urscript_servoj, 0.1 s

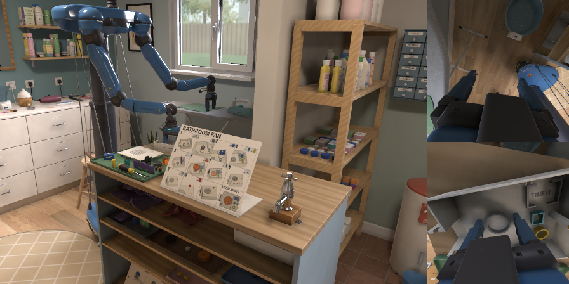R joints -23 14 72 0 -87 -77, 488 -44 16, 0 1 -100, 99 17 0, 68. L joints 53 26 73 0 -100 -53, 392 624 121, 0 0 -100, 0 -100 0, 94. Torso joints 833. Base. Camera 1594 -1594 639, -45 84 -30, 88 47 2
servoj([-0.3957, 0.2527, 1.2619, 0.0037, -1.5102, -1.3454]) # right
rq_move(72) # right
servoj([0.9195, 0.4609, 1.2768, 0.0000, -1.7379, -0.9187]) # left
rq_move(0) # left
set_torso([0.833])
set_base([0.000, 0.000, 0.0000])

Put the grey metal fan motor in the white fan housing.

servoj([-0.3957, 0.2504, 1.2704, 0.0038, -1.5138, -1.3453]) # right
servoj([0.9198, 0.4606, 1.2778, 0.0001, -1.7384, -0.9190]) # left
set_base([0.000, 0.000, 0.0003])
